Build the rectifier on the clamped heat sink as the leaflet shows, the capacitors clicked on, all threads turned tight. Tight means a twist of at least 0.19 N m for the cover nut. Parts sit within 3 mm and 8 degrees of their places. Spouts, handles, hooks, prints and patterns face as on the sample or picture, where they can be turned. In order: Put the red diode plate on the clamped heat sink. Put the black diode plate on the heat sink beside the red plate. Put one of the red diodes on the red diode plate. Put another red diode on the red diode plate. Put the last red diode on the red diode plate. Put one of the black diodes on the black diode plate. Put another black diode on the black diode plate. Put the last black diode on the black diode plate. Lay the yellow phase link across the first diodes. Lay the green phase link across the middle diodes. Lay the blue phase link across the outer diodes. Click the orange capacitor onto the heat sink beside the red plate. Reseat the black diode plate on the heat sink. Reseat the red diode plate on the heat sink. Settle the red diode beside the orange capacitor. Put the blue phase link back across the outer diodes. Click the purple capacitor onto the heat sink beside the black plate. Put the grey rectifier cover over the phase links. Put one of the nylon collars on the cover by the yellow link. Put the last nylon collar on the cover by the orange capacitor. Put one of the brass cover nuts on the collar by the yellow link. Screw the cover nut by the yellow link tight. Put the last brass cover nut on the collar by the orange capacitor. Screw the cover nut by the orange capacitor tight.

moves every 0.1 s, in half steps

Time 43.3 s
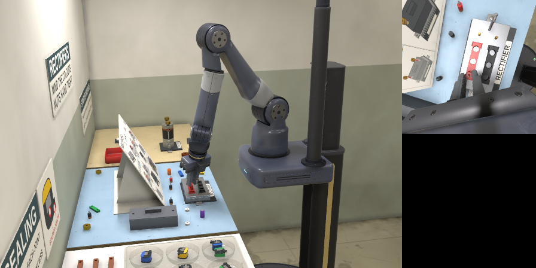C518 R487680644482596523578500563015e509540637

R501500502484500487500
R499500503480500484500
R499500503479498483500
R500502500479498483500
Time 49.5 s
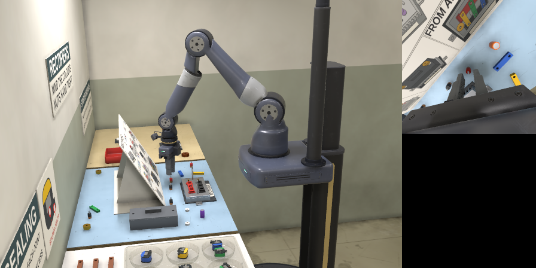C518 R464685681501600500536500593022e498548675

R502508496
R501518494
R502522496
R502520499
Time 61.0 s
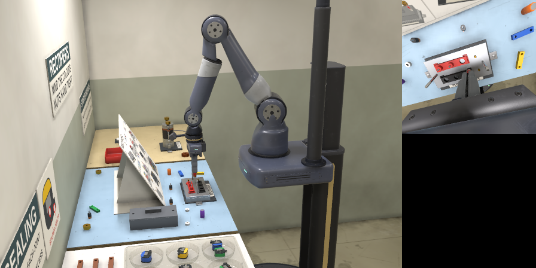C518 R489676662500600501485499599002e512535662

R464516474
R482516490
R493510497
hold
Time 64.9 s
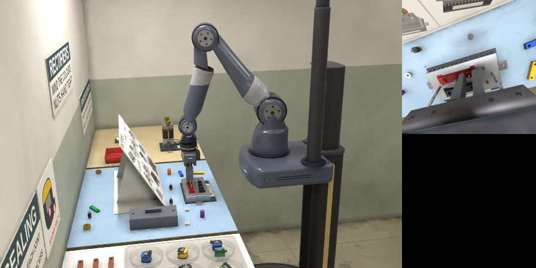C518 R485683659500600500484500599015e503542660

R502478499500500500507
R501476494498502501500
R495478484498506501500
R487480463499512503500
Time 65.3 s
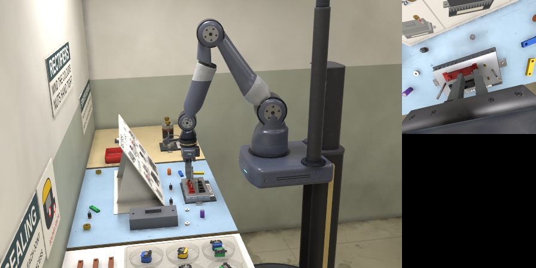C518 R484678657499600500488500599022e507538659

R479482439499520506500
R473486419500526507500
R467486409499530510500
R462488406499530510500
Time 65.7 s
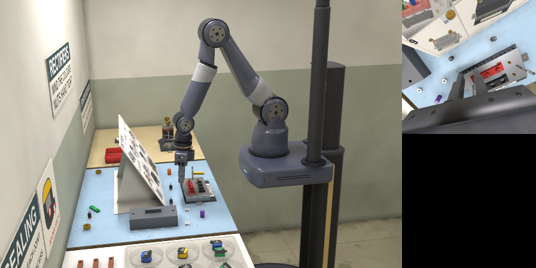C518 R477675639493600501508499600022e510537648

R458490408499530510500
R454492408500528512500
R452494412500528512500
R443498418502526511500
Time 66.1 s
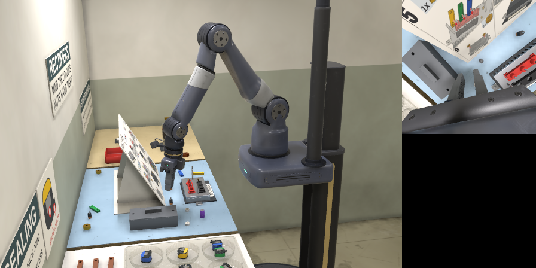C518 R466674619486599505529499596022e510540636

R435500423502524511500
R428502430503524512500
R421506442504524514500
R411510456504524514500
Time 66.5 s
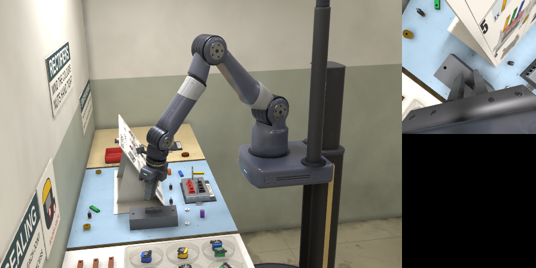C518 R449675604478597512546499589022e506549626

R404510467504524514500
R403512480506524513500
R401512491507524510500
R400512504507522510500
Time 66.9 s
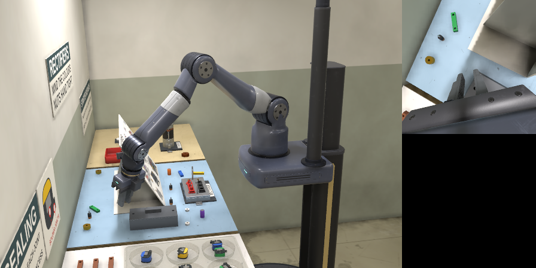C518 R427678600474594522562499579022e496563620

R401512513507520510500
R400510518506520508500
R404510522506520508500
R414512523504518507500
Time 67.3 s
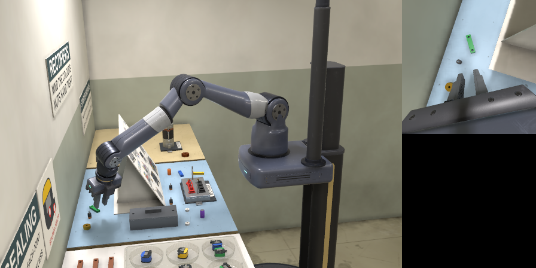C518 R407681603473591530572499569022e487581620

R429512520503516505500
R453512516503510505500
R475510509502504503500
R491504504499502503500
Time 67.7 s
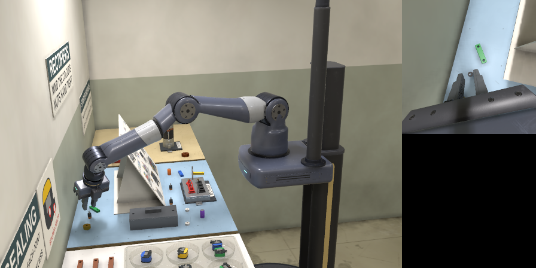C518 R396684606473590534578499563022e482597621

hold
R501498502
hold
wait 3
R502496503
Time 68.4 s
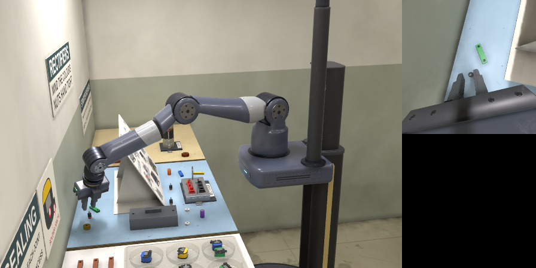C518 R396685607473590534578500563022e482597621

hold
hold
hold
R501504504
R501510504
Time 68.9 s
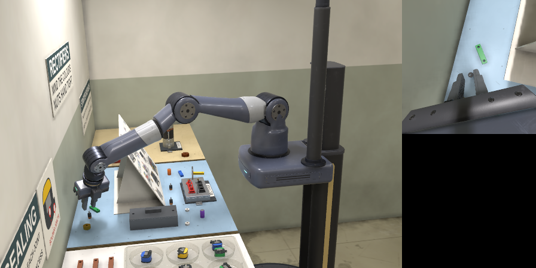C518 R396685607473590534578500563022e482597621

R499516503
R501518502
R503516501
R501508502
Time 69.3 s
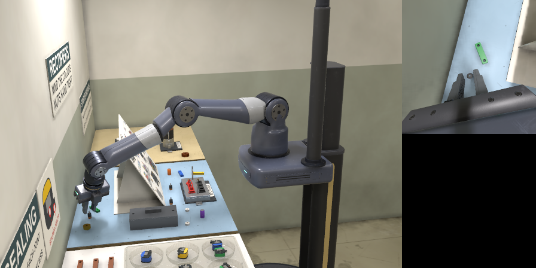C518 R396689607473590534578500563022e481600621

R501504502
hold
hold
R501498502500500500478
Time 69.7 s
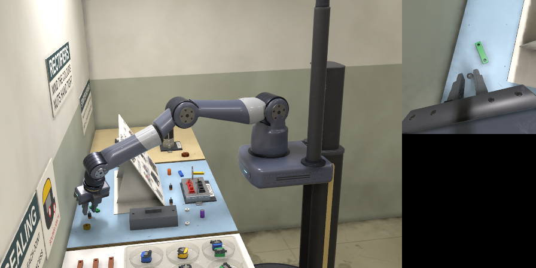C518 R396689607473590534578500563022e481601621

hold
hold
hold
hold
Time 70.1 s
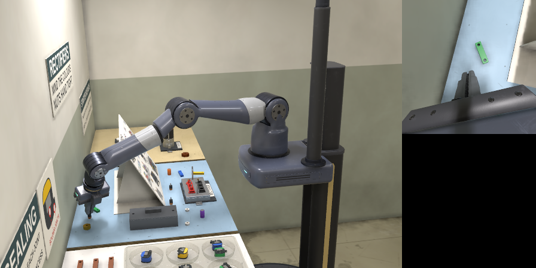C518 R396690607473590534578500563003e481601621

hold
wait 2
R504488502
R511480502500502500500
R531470499500510500500
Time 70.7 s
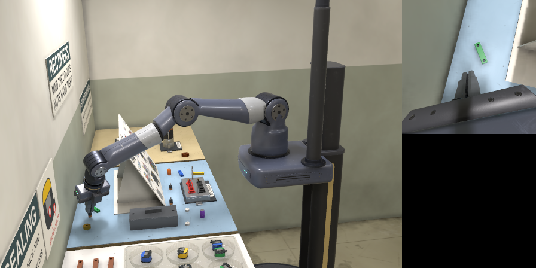C518 R397688607473590534578500562003e481599621

R554466498500518500500
R580462498501526502500
R599460497503532501500
R604458498502534499500
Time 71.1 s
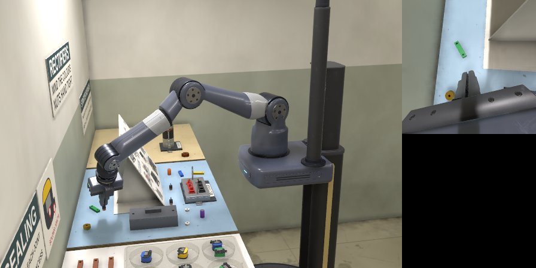C518 R413680606478589540588500547003e487581618

R605462500501534497500
R607462506499534498500
R609462509500534500500
R609464517500532500500
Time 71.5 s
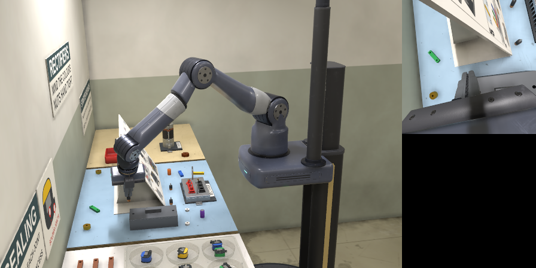C518 R435671607489589544597501524003e497565618

R608466522499532498500
R603468533499532498500
R600472542499532498500
R597476553499532498500
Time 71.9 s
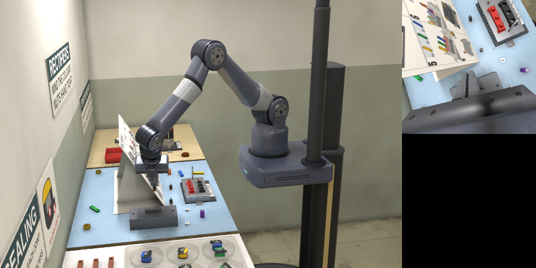C518 R458665613499589545600501500003e506551621

R594478563499534498500
R588482569499534498500
R586486573499534498500
R583494575499534498500
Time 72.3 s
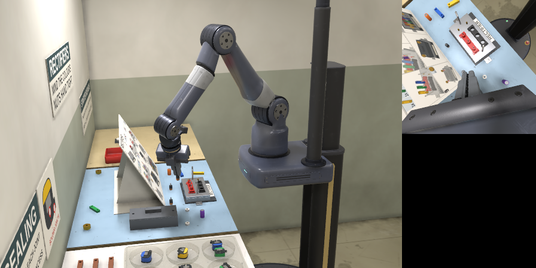C518 R476661625509590543598500478003e514540630

R581506576499534498500
R571524571500530500500
R561544563500528500500
R543560543500520500500
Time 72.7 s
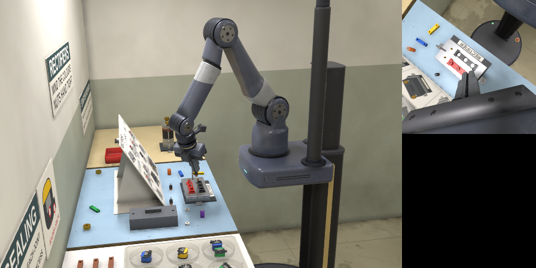C518 R494666643521590539588500453003e515537637

R525568527500512500500
R510554512
R503532505
R501514502
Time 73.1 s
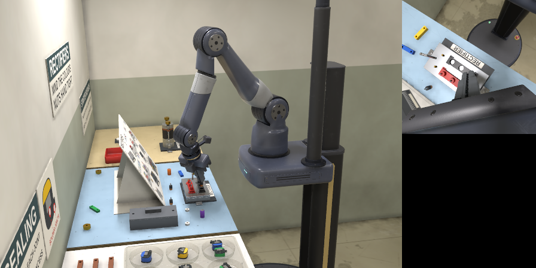C518 R497677646523590538586500448003e506543635

hold
R500500500
hold
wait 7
R498504501502500499500
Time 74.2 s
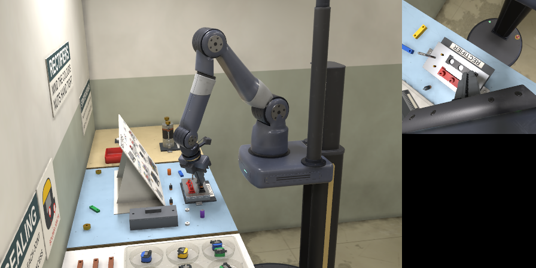C518 R497678646523590538586500448003e506544635

R496506501503500498500
R499508503
R507508507
R506508506
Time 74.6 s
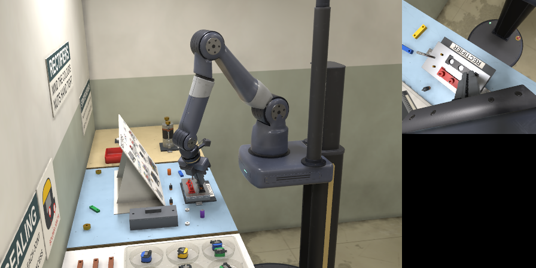C518 R497680646524589539586500448003e504546634

R502510503
R498508501
hold
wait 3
R500504500
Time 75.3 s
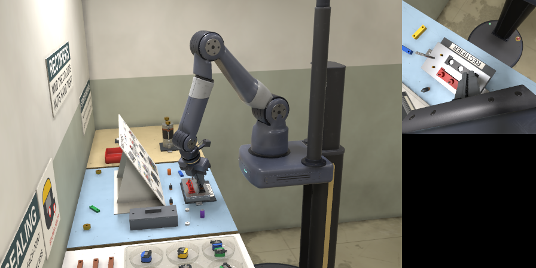C518 R497680646524589539586500448003e504546634

R500500500498500501512
hold
hold
hold
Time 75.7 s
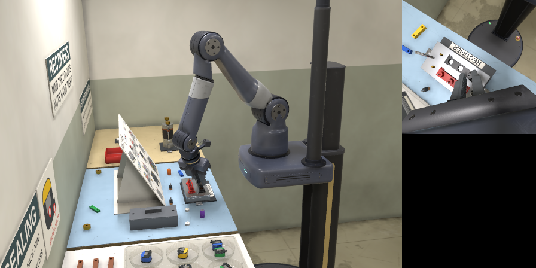C518 R497680646524589539586500448015e504546634

R501498502498500501500
R501498502493500504500
R498500501488500508500
R499500503482500512500
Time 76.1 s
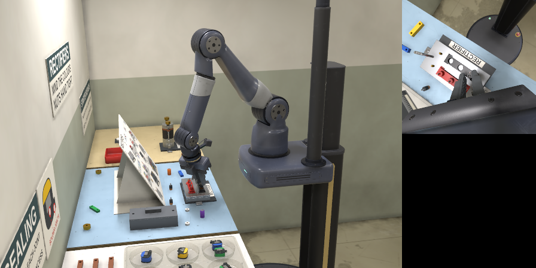C518 R497680646520592533586500448015e505545635

R501498502477500515500
R503498501474500515500
R502500499474500515500
R501502502472500516500
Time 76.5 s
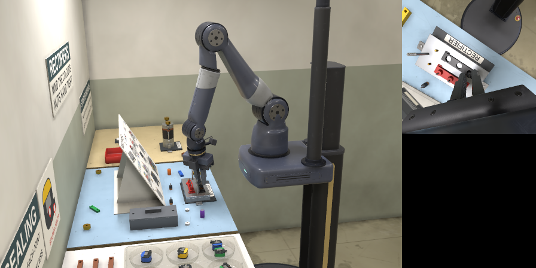C518 R497680646509599514586500448015e508540642

R501502502474500515500
R501502502480500513500
R500500500485500510500
hold
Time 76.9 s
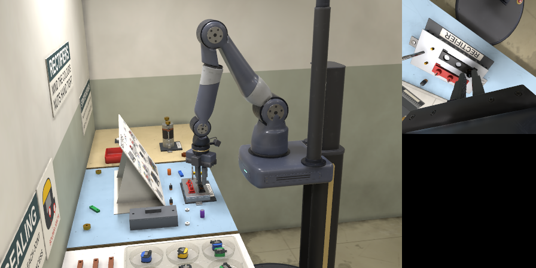C518 R497681646500600500585500448015e509538649

hold
R501500502
R501500502500500500485
hold
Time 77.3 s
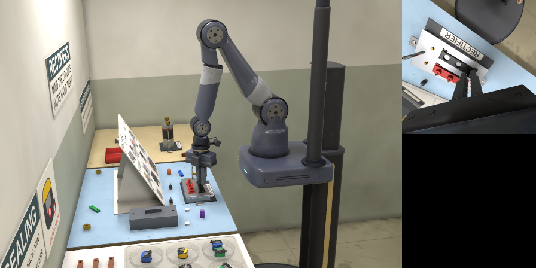C518 R497681646500600500586500448005e509538649

hold
hold
hold
R501504502
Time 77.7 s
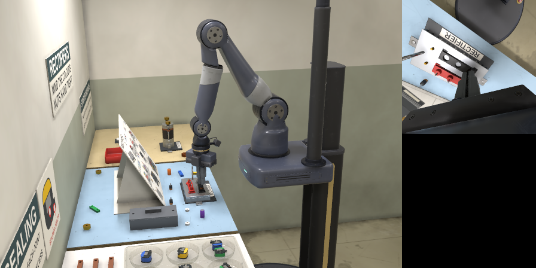C518 R497681646500600500586500448003e509538649

R501508502
R501512502
R501516502
R500520500
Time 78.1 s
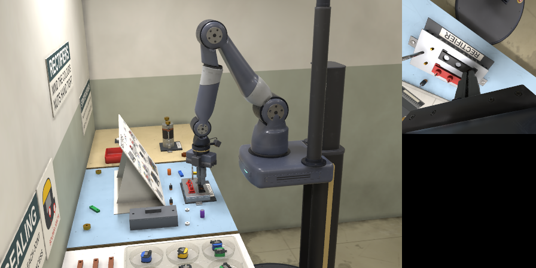C518 R497681646500600500586500448003e508538649

R500524500
R501526502
R501528502
R501530502
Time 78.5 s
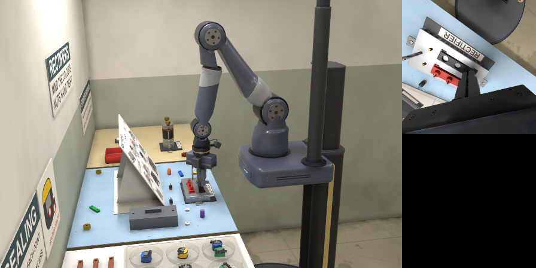C518 R497683646500600500586500448003e506540649

R501530502
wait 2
R501520502
R501514502
R501506502
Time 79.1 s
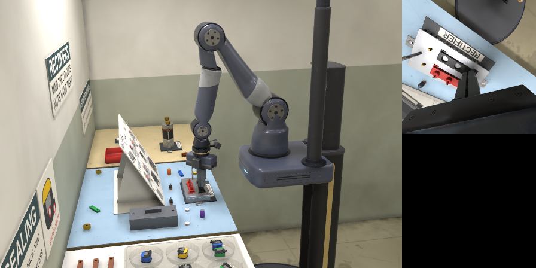C518 R497683646500600500586500448003e506540649

R501502502
R501500502
R501500502500500500512
hold
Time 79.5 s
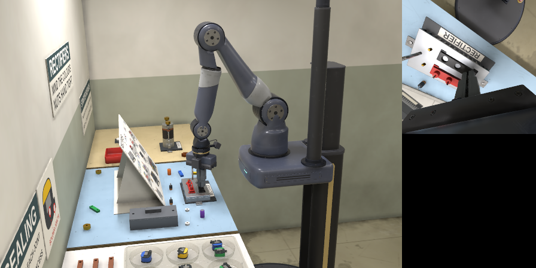C518 R497683646500600500586500448003e506540649

hold
hold
hold
hold
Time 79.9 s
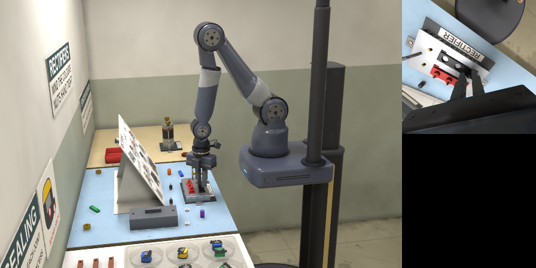C518 R497683646500600500586500448015e506540649

R500490500
R498480501500500500507
R495474503
R487474506
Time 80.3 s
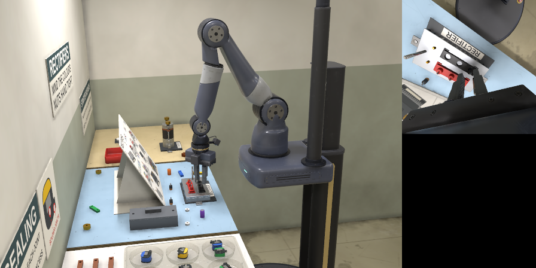C518 R496679646500600500586500448022e510537650

R465478509
R444486506
R436492487
R434500465
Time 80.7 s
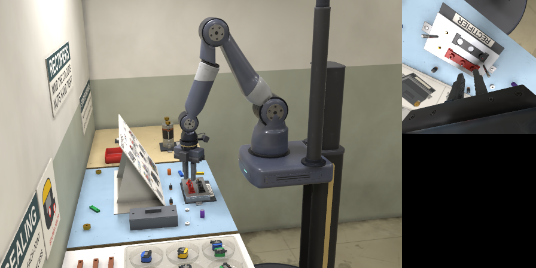C518 R484676645500600500585500448022e510536651

R436512446
R439522440
R447528449
R455528460
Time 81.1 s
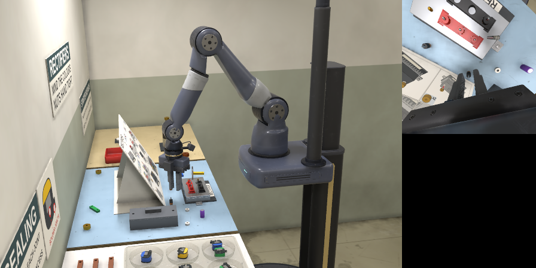C518 R471682633500600500586500448022e503544644

R471524478
R489518491
R497510499
hold
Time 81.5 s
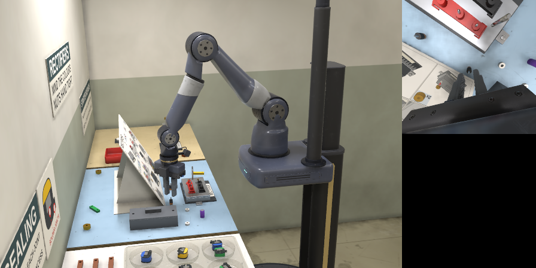C518 R468685631500600500586500448022e499548641

R501498502
hold
hold
hold
R501510502
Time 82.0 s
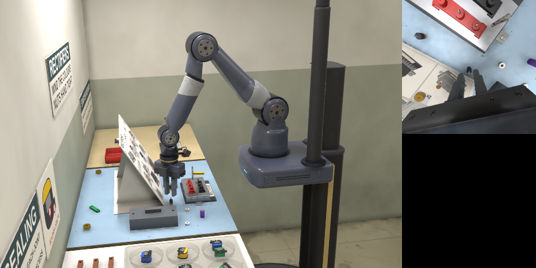C518 R468685631500600500586500448022e499548641

R503518501
R503520501
R501518502
hold
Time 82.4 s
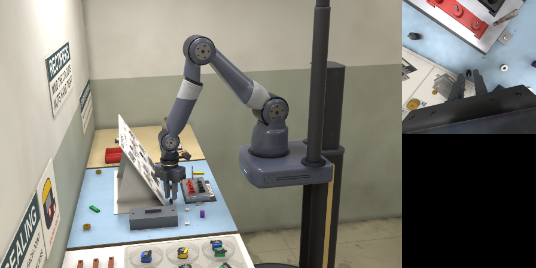C518 R468689631500600500586500448022e497551640

R501502502
R501500502500500500478
hold
hold
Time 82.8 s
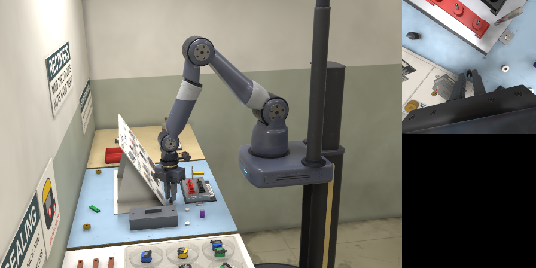C518 R468690631500600500586500448017e496551640

R503498501
hold
hold
hold
hold
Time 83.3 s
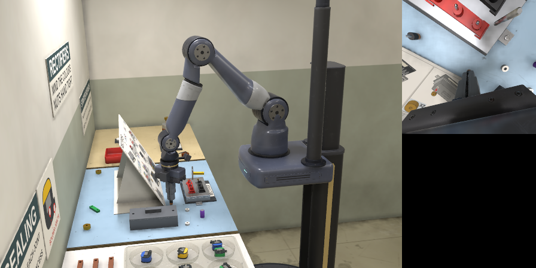C518 R468690631500600500586500448002e496551640

R501490502
R503480505500498500500
R514468514500490500500
R527458526500484500500
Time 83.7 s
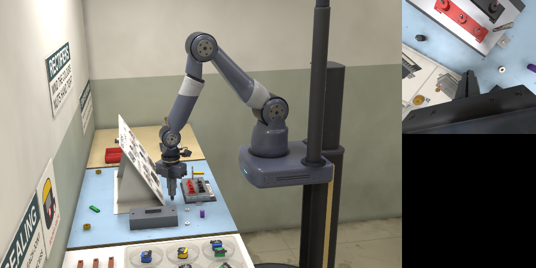C518 R470685633500600500588500453002e499548642

R540448538500476500500
R548444547500470500500
R556448552500470500500
R560458551500470500500
